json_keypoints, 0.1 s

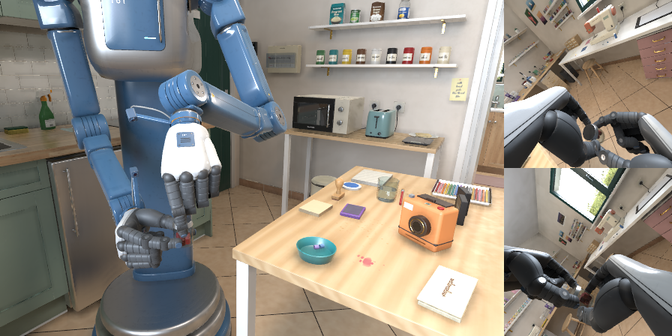R 672 141 912, 49 87 4, 87 -49 0, 15, tips 21 42 176, 22 92 178, 9 64 89, -14 61 79, -31 59 72. L 677 147 950, -1 2 -100, -100 -5 1, 22, tips 23 -37 176, 21 -95 178, 9 -64 89, -14 -60 80, -31 -60 72. Camera 1284 186 1239, -95 16 -28, 16 99 1
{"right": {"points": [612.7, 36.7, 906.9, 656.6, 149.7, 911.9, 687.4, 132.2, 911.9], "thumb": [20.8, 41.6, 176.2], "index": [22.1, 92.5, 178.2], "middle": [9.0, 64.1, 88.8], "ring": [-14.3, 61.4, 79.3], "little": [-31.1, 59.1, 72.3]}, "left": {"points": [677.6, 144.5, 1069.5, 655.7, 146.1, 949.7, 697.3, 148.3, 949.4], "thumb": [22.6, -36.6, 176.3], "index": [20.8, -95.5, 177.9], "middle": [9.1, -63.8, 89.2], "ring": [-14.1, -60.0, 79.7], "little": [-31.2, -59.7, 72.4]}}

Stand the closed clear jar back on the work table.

{"right": {"points": [613.3, 36.5, 907.4, 663.6, 145.9, 912.4, 681.5, 135.7, 912.4], "thumb": [22.8, 68.6, 167.4], "index": [26.2, 64.5, 169.1], "middle": [9.0, 63.7, 89.3], "ring": [-14.6, 61.1, 79.1], "little": [-30.3, 58.8, 73.0]}, "left": {"points": [676.7, 147.2, 1070.2, 663.9, 152.0, 950.2, 688.8, 141.5, 950.2], "thumb": [23.4, -63.9, 168.6], "index": [25.5, -67.5, 169.0], "middle": [9.1, -64.0, 89.2], "ring": [-14.2, -60.3, 79.4], "little": [-30.3, -58.9, 72.4]}}
